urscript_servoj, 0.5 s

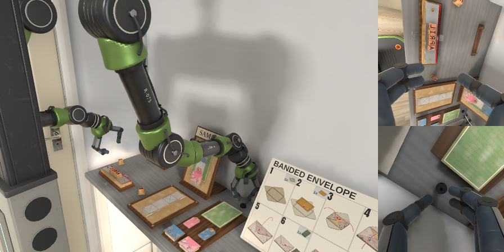R joints 3 13 67 -36 -58 -115, 570 -302 48, 0 0 -100, -58 82 0, 26, tips 0 -22 146, 12 21 147, -12 21 147. L joints 1 -46 131 15 -24 162, 319 212 188, 36 -1 -93, 93 -11 36, 51, tips 0 34 131, 12 -33 133, -12 -33 133. Torso joints 790. Base. Camera -319 -789 727, 70 62 -36, 66 -75 0
servoj([0.0548, 0.2203, 1.1684, -0.6333, -1.0079, -1.9995]) # right
rq_move(203) # right
set_thumb([0.000, -0.022, 0.146]) # right
set_index([0.012, 0.021, 0.147]) # right
set_middle([-0.012, 0.021, 0.147]) # right
servoj([0.0249, -0.8089, 2.2809, 0.2554, -0.4152, 2.8207]) # left
rq_move(153) # left
set_thumb([0.000, 0.034, 0.131]) # left
set_index([0.012, -0.033, 0.133]) # left
set_middle([-0.012, -0.033, 0.133]) # left
set_torso([0.790])
set_base([0.000, 0.000, 0.0000])

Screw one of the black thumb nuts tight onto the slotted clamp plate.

servoj([0.0541, 0.2478, 1.0453, -0.6733, -0.9322, -1.9285]) # right
rq_move(217) # right
set_thumb([0.000, -0.019, 0.145]) # right
set_index([0.012, 0.017, 0.146]) # right
set_middle([-0.012, 0.019, 0.146]) # right
servoj([0.0254, -0.8091, 2.2808, 0.2567, -0.4151, 2.8195]) # left
set_base([0.000, 0.000, 0.0001])
